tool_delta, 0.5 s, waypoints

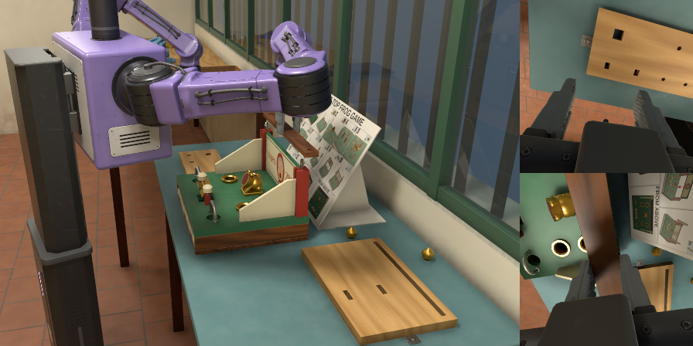R 72 394 1239, 0 100 -1, 96 0 26, 31. L -223 482 1689, 0 100 0, 32 0 -95, 69. Base. Camera 653, 0 38 92, 100 0 0

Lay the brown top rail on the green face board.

R555503524499500499469 L500501500500500501500 B500500500
